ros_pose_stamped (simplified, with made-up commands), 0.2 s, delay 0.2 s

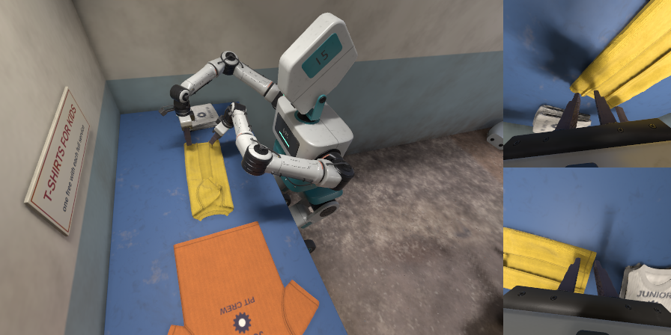R 522 -267 55, 0 -1 -100, 4 -100 1, 34. L 396 -237 58, 32 -37 -87, 75 66 -1, 34. Base. Camera 564 619 858, -27 -60 -76, -94 33 8
right_pose: {position: {x: 0.5215, y: -0.2668, z: 0.0555}, orientation: {x: 1.000, y: 0.021, z: -0.002, w: 0.004}}
right_gripper: {position: 0.0339}
left_pose: {position: {x: 0.3961, y: -0.2372, z: 0.0582}, orientation: {x: 0.397, y: 0.882, z: -0.108, w: 0.230}}
left_gripper: {position: 0.0342}
base: {forward: 0.0000, left: 0.0000, turn_left: 0.000}

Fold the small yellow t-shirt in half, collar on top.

right_pose: {position: {x: 0.5245, y: -0.2662, z: 0.0509}, orientation: {x: 0.999, y: -0.036, z: -0.002, w: 0.003}}
left_pose: {position: {x: 0.3961, y: -0.2593, z: 0.0502}, orientation: {x: 0.407, y: 0.876, z: -0.109, w: 0.234}}
